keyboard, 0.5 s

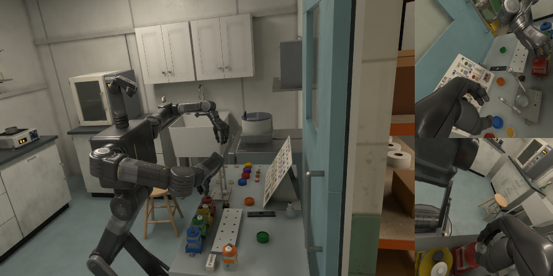R -95 732 1316, 0 100 0, -65 -1 76, 19, tips 16 28 124, 24 61 126, 7 62 125, -10 42 59, -22 41 54. L 19 565 1594, 0 100 0, -60 0 80, 27, tips 15 -26 125, 24 -67 125, 6 -68 125, -10 -40 66, -21 -39 60. Base. Camera 867, -3 32 95, 99 10 0

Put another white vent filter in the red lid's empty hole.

R> a1 f19 w1 x15
